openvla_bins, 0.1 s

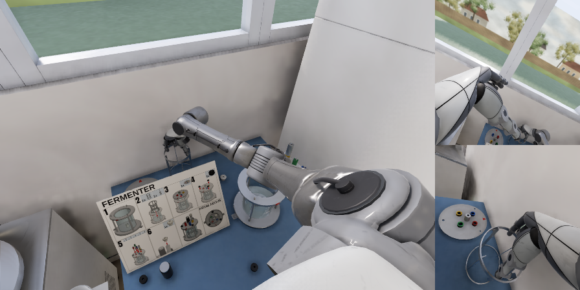R -189 29 947, 0 72 69, -94 -24 25, 59, tips 10 -4 135, 17 96 137, 6 47 80, -11 43 72. L -405 -61 222, 51 -19 84, 80 47 -38, 104, tips 9 10 133, 25 -112 135, 6 -113 135, -11 -113 131. Base. Head -38 44. Camera 1623, 0 -72 -70

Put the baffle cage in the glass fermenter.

128 115 115 128 128 128 234 128 128 128 129 129 128 128 128 128 128 128 128 128 128 128 128 128 128 255 128 128 128 128 128 128 128 128 128 128 128 128 128 128 128 128 128
